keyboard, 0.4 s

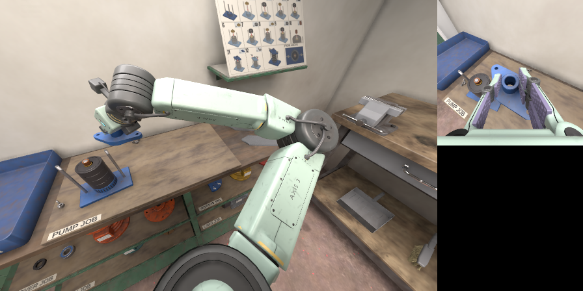R -313 249 360, -67 59 45, 55 -1 84, 33. Base. Camera 487, 0 67 74, 100 0 0

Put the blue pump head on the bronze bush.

> a57 r9 s39 q16 x10
